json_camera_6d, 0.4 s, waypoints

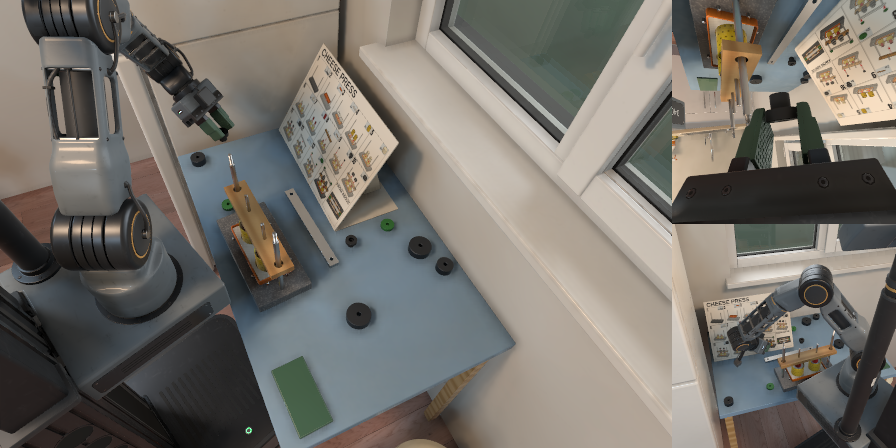R -263 -217 1027, 60 69 40, 47 -71 52, 27. Base. Camera 965, 3 -59 -81
{"arm": {"position": [-0.263, -0.217, 1.027], "rotation": [-0.648, 0.122, 0.752, 0.469, -0.713, 0.520], "gripper": 0.027}, "base": [0.000, 0.000, 0.000]}

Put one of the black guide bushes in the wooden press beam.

{"arm": {"position": [-0.234, -0.189, 0.936], "rotation": [-0.522, 0.002, 0.853, 0.701, -0.568, 0.431], "gripper": 0.001}, "base": [0.000, 0.000, 0.000]}
